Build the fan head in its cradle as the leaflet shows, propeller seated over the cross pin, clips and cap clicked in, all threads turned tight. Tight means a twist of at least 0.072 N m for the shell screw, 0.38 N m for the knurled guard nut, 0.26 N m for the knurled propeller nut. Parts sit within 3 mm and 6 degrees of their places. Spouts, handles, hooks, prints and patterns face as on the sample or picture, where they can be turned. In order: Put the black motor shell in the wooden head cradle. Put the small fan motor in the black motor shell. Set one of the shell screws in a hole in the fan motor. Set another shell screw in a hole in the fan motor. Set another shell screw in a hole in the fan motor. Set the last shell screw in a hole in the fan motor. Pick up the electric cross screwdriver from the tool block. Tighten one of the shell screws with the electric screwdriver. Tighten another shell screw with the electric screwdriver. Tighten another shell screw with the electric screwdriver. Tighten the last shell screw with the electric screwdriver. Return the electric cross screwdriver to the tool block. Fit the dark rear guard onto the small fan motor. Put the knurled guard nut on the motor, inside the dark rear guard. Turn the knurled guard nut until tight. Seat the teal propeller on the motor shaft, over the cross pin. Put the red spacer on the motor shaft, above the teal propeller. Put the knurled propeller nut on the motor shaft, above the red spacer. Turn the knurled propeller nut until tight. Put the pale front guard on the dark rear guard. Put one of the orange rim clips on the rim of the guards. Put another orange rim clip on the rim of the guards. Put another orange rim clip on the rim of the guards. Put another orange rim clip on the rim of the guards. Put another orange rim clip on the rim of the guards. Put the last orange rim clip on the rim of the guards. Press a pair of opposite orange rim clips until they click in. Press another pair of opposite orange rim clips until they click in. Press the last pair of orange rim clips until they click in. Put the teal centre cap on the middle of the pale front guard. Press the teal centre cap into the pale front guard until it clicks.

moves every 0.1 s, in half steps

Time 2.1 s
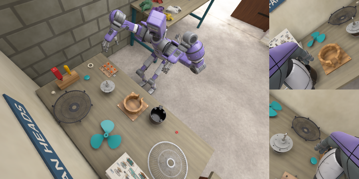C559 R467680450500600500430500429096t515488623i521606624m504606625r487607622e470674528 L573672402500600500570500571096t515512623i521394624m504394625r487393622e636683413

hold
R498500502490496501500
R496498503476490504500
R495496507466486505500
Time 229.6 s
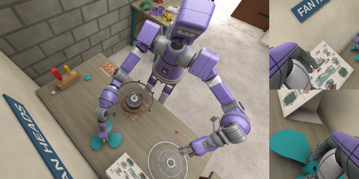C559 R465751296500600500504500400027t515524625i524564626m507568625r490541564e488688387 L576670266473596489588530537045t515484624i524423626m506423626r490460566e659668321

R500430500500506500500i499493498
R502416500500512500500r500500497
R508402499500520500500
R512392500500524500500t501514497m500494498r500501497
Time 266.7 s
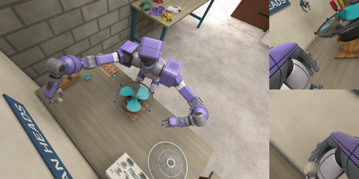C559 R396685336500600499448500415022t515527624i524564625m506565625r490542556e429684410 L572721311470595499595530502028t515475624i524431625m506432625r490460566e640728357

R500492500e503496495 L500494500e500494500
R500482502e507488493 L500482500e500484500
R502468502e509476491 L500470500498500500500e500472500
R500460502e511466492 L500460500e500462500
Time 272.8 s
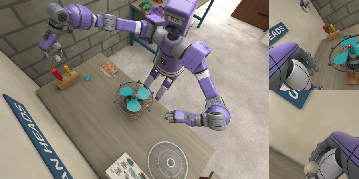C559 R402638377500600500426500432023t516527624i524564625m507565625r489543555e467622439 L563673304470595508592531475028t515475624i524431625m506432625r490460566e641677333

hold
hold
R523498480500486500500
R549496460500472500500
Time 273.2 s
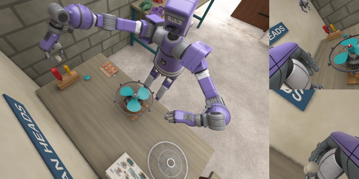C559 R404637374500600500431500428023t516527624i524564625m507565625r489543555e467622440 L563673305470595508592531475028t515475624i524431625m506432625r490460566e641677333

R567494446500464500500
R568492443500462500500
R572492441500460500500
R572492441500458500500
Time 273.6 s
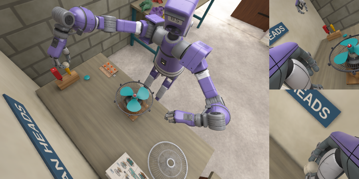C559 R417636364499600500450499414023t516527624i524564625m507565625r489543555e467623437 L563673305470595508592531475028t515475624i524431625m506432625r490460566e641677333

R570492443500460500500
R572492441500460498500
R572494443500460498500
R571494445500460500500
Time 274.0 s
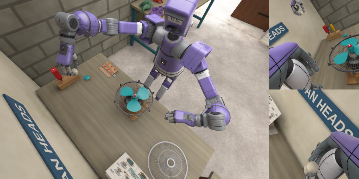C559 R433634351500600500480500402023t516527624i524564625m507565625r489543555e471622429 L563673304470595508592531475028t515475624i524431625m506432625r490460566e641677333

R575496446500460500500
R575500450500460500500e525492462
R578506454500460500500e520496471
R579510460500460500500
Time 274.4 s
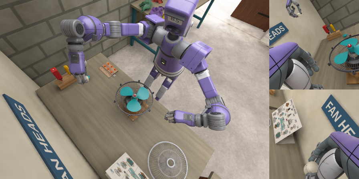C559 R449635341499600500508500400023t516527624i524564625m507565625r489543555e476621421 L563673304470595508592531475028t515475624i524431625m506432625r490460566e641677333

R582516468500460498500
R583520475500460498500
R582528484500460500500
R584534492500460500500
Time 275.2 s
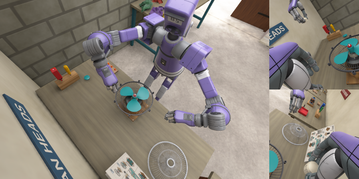C559 R482649339499600499561500421023t516527624i524564625m507565625r489543555e474635419 L563673304470595508592531475028t515475624i524431625m506432625r490460566e641677332

R568554532502460498500e486546514
R564556535500460498500
R560558538500460498500
R558560538502460500500
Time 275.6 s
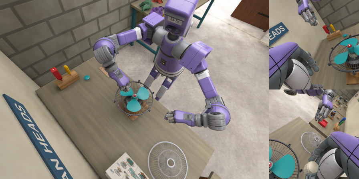C559 R495660346500600499581500441023t516527624i524564625m507565625r489543555e471645422 L563673305470595508592531475028t515475624i524431625m506432625r490460566e641677332

R556562536502460500500
R552564535502460500500
R550568535500460498500
R549572533500458500500
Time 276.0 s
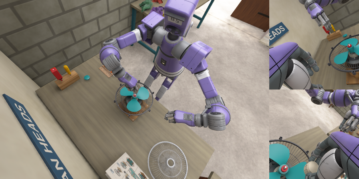C559 R506674353500600499594500466023t516527624i524564625m507565625r489543555e471655423 L563673304470595508592531475028t515475624i524431625m506432625r490460566e641677332

R545574530502460500500e508540501
R540576524502460500500
R532582522500460500500
R525584517500462500500
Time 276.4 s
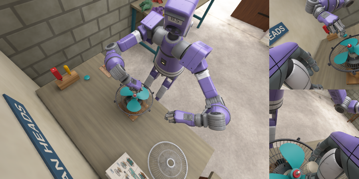C559 R513690359500600499600500495023t516527624i524564625m507565625r489543555e473664423 L563673304470595508592531475028t515475624i524431625m506432625r490460566e641677333

R518578511502468500500
R511562506502478500500
R505538503500488500500
R500514500t502519494i499492498m499491497
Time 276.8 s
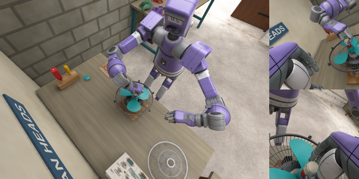C559 R515701360500600500600500509023t516527624i524564625m507565625r489543555e476671422 L563673304470595508592531475028t515475624i524431625m506432625r490460566e641677333

hold
hold
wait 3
R500498500
hold
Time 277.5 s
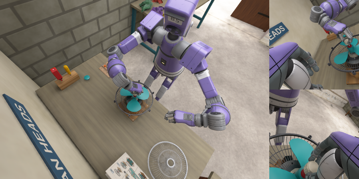C559 R515701360500600500600500508022t516528624i524565625m506565625r489543555e476671422 L563673304470595508592531475028t515475624i524431625m506432625r490460566e641677333

hold
hold
R500508500
R500514500
R500518500
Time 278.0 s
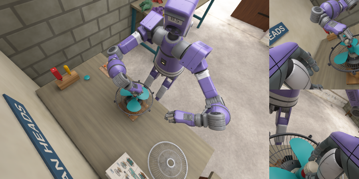C559 R515701360500600500600500508022t516528624i524565625m506565625r489543555e476671422 L563673304470595508592531475028t515475624i524431625m506432625r490460566e641677333

R498516500
hold
R500504500
hold
hold
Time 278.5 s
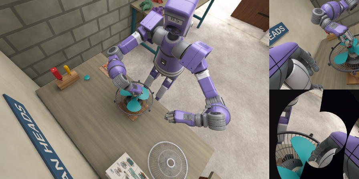C559 R515704360500600500600500508022t516528624i524565625m506565625r489543555e477672423 L563673305470595508592531475028t515475624i524431625m506432625r490460566e641677333

R500502500500546500500
R500502500500592500500e466516572
R498502502500616500500
R500502502500616500500
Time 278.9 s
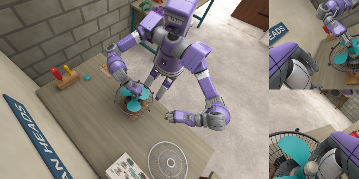C559 R515704360499600500591501459022t515528624i524565625m506565625r489543555e472675434 L563673305470595508592531475028t515475624i524431625m506432625r490460566e641678333

R500502502500616500500
R500502502498616500500
R500502502498618498500
R502502502498618498500
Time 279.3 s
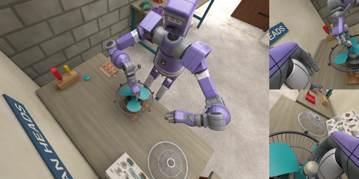C559 R515704360499600500543501410022t515528624i524565625m506565625r489543555e470677443 L563673304470595508592531475028t515475624i524431625m506432625r490460566e641677332

R502502500500618500500
R502502500500620500500
R502502500500620500500
R500502500500610500500e546504416
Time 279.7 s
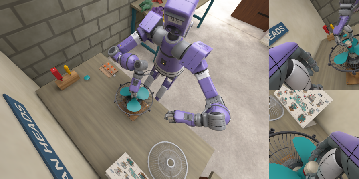C559 R515704360500600500455500411022t515528624i524565625m506565625r489543555e477683432 L563673305470595508592531475028t515475624i524431625m506432625r490460566e641677332

R500502500500574502500
R500500502500532502500
hold
Rt503517495i498491497m500490496
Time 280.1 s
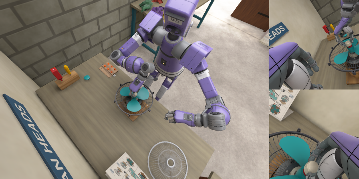C559 R515704360500600500428500430022t515528624i524565625m506565625r489543555e481683425 L563673304470595508592531475028t515475624i524431625m506432625r490460566e641677332

Rt502513497i498493498m500493497
Rt501504499i499498499m500497499e496494499
Rt500499500i500501500m500501500
Rt500499500m500501500e494488499
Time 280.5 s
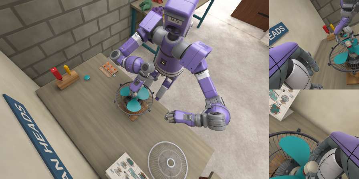C559 R515704360500600500428500430024t515527624i524566625m507566625r489543555e480682424 L563673304470595508592531475028t515475624i524431625m506432625r490460566e641678332

R500502500500494500500t500498500i500502500m500502500e485480506
R498502500500460500500t500498500i500502500m500502500e463468534
R498502500500422500500t500496500i500504500m500504500
R498500500500400500500t500497500
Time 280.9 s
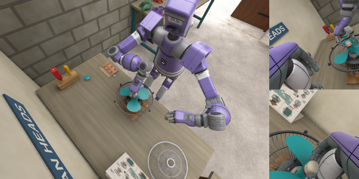C559 R515704360499600500449500414030t515524624i524569625m507570625r489543555e474677431 L563673304470595508592531475028t515475624i524431625m506432625r490460566e641677333

R500498500500396498500i500503500r500498504
R500498498500392498500r501497506
R498498498500392498500r501497507
R498498498498396498500r500499506
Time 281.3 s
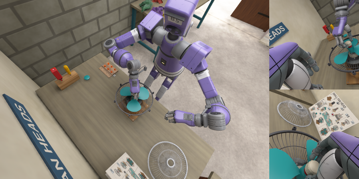C559 R515705360499600501520501402034t515523624i524572625m507572625r490540561e467672443 L563673305470595508592531475028t515475624i524431625m506432625r490460566e641677333

R498498498498394498500r500500504
R497498496498394498500r500500503
R499496496500394498500
R502498498500394500500r500500501
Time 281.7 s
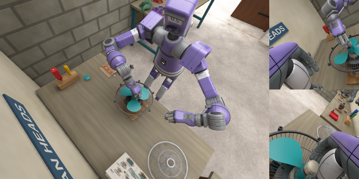C559 R515704360500600500581500441034t515522624i524572625m507572625r490540566e468669439 L563673305470595508592531475028t515475624i524431625m506432625r490460566e641677333

R502500498500396500500
R502500500500394500500
R502500500500394500500e540476413
R502500500500394500500
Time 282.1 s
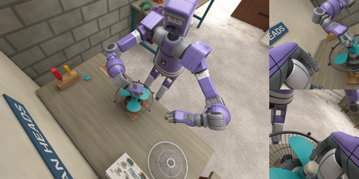C559 R515704360500600500599500510034t515522624i524572625m507572625r490540566e474666423 L563673304470595507592530475028t515475624i524431625m506432625r490460566e641677332

R500500498500400502500t500502500i500497500m500497500e539448423
R500500500500436502500t500504500i500495500m500495500
R498498500i500495500m500495500
Rt500504500i500495500m500495500
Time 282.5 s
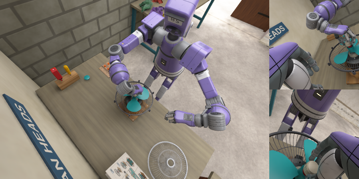C559 R515704359500600500584500554027t515525624i524567625m507567625r490540566e480660413 L563673304470595508592531475028t515475624i524431625m506432625r490460566e641678332

R500500500500500500500t500499500i500495500m500495500
Ri500494500m500497500
R500502500500506500500t501504499i499498499m500498499e497494505
R498502500500540500500t501513497i499496498m499496498r500501498e476500530
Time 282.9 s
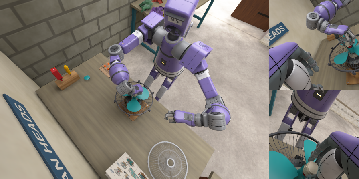C559 R516704359500600500584500554025t515524624i525564626m507564626r490540566e479659413 L563673304470595508592531475028t515475624i524431625m506432625r490460566e641677332

R496502499498578500500t501518496i498494498m499494497r500500497
R498502500498600500500t501514497r500500497
R498500500500604500500t502514496r500500497e452510586
R500500500500606498500t502516496i499491497m500492497r500500497
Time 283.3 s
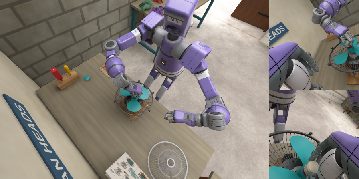C559 R515704359499600500600501504022t514528624i524565626m506565625r490540563e471661426 L563673305470595508592531475028t515475624i524431625m506432625r490460566e641678332

R498502500500608498500t502517495r500500497
R498502502498608500500r500500497
R500500502498604500500r500501497
R500500500498602500500
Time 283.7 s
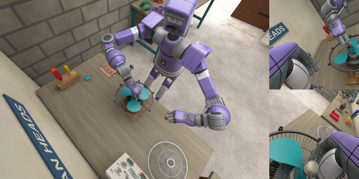C559 R515704360499600500570501428022t514528624i524565625m506565625r490541559e464660441 L563673305470595508592531475028t515475624i524431625m506432625r490460566e641678332

R500500500500600498500
R500500502500602498500r500501498
R500500502500602500500
R502500500500608500500e519516451
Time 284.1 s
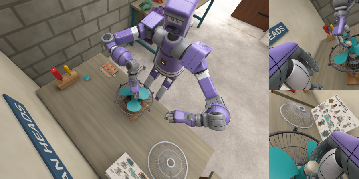C559 R515704360500600501506501400022t514528624i524565625m506565625r490542556e465662441 L563673304470595508592531475028t515475624i524431625m506432625r490460566e641678332

R500500500498606500500
R500500500500604500500
R502500500500602500500e545514410
R502500500500570502500
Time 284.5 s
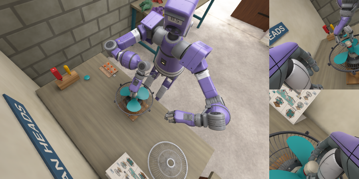C559 R515704360501600499446500416022t514528624i524565625m506565625r490542556e472666427 L563673305470595508592531475028t515475624i524431625m506432625r490460566e641677332

hold
R500500502502506502500t504516496m500491497r500501500
hold
R500500500
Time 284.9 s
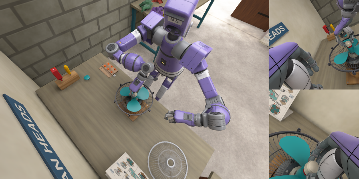C559 R515704360500600499428499430022t515528624i524565625m506565625r490543556e474666423 L563673305470595508592531475028t515475624i524431625m506432625r490460566e641677332

Rt502513496i498492498m500493497
Rt501505499i499497499m500497499e498486498
Rt500499500i500501500m500501500
R500500500t500499500i500501500m500501500e495480497
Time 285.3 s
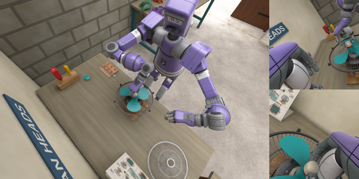C559 R515704360500600500428499430024t515527624i524566625m506566625r490543556e473664423 L563673304470595508592531475028t515475624i524431625m506432625r490460566e641677332

R500500500500496500500t500499500i500502500m500502500e494480501
R500500500500464500500t500498500i500502500m500502500e476476530
R500500500502424500500t500496500i500504500m500504500e463488566
R498502500502400500500t500497500m500504500
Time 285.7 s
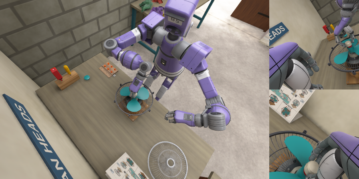C559 R515704360500600500447500415029t514525624i524569625m506568625r490543556e469660428 L563673304470595508592531475028t515475624i524431625m506432625r490460566e641678332

R498500500500394500500
R498500500500394498500r500498504
R500498498500394498500r500497506
R500498498498398498500r500497507
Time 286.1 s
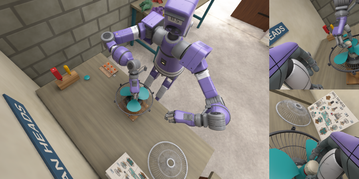C559 R515704360499600501518501402033t514523624i524571625m506571625r490541559e464657442 L563673305470595508592531475028t515475624i524431625m506432625r490460566e641677333

R498500498498402498500i499500500r500499506
R498500498500402498500
R499498496500400498500
R502498498500398500500r500500501
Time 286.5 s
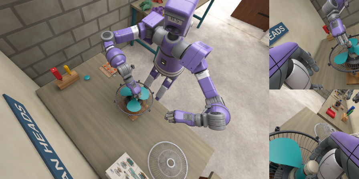C559 R515704359500600500577500436033t514523624i523571625m506571625r490540565e464656440 L563673305470595508592531475028t515475624i524431625m506432625r490460566e641677333

R502500500500398500500
R502500500500396500500e535504422
R502500500500394500500
R502500498500394500500e550486412
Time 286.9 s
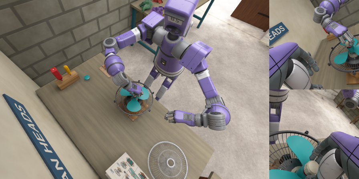C559 R515704359500600500600500503033t514523624i523571625m506571625r490540566e471658425 L563673305470595507592531475028t515475624i524431625m506432625r490460566e641677333

R502500500500394502500m500499500e554478413
R500500500500420502500t501504500i500495500m500495500
R500500500500462502500
Ri500495500m500495500
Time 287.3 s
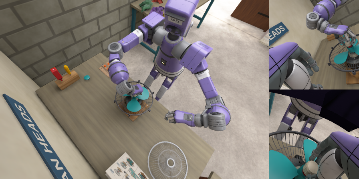C559 R516704359501600500584499554027t515525624i523567625m506568626r490540566e479655413 L563673304470595508592531475028t515475624i524431625m506432625r490460566e641677333

Rt500498500i500495500m500495500
Ri500499500m500494500
Rt501504499i500498499m500498499
R498502500500524502500t501512497i499495498m500496497r500501498
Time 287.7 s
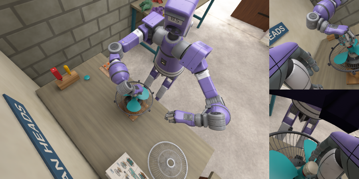C559 R516704359500600500584500555026t515524624i524565625m506564626r490540566e479655412 L563673304470595508592531475028t515475624i524431625m506432625r490460566e641677333

R496502499500564500500t502519496i499492498m499493496r500500497e463504548
R496500501500594500500t501512498i499494499m499494498
R498500502500604500500t502512498i499493498m500494498r500500497
R498500502500608500500t502513496i499491497m500492497r500500497e453498590
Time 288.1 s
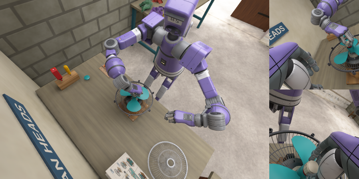C559 R515704359499600500600501503023t514527624i524565625m506564625r490540562e471656424 L563673305470595508592531475028t515475624i524431625m506432625r490460566e641678332

R498500500498608498500t503516496i499490497
R498500500498604498500r500500497
R498500502498600498500e475474562
R500500502498594498500t504515496r500501497
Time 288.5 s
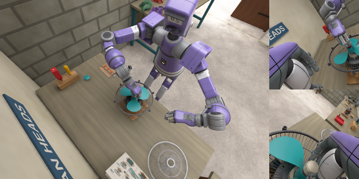C559 R515704359499600500577501436022t514528624i524565625m506564625r490540559e464653439 L563673305470595508592531475028t515475624i524431625m506432625r490460566e641677333

R502500502500594498500e490488530
R502500502500594498500
R502502502500596500500r500501499
R502500502498598500500
